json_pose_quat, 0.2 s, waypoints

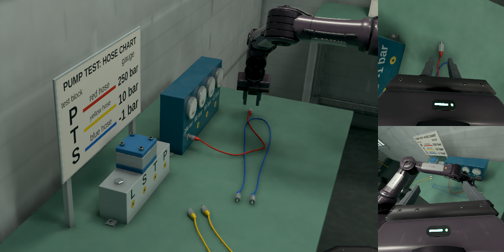R 361 -61 513, 44 75 -50, 66 -64 -38, 110. L 555 -25 66, 14 -35 -93, -93 -37 0, 34. Base. Camera -76 1661 887, 41 -79 -46, -88 -48 4
{"right": {"position": [0.361, -0.061, 0.513], "rotation": [0.340, -0.828, -0.250, -0.368], "gripper": 0.110}, "left": {"position": [0.555, -0.025, 0.066], "rotation": [0.107, 0.813, -0.550, 0.159], "gripper": 0.034}, "base": [0.000, 0.000, 0.000]}

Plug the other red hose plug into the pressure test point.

{"right": {"position": [0.361, -0.061, 0.514], "rotation": [0.340, -0.828, -0.250, -0.369]}, "left": {"position": [0.565, -0.053, 0.026], "rotation": [0.107, 0.816, -0.545, 0.161], "gripper": 0.025}}
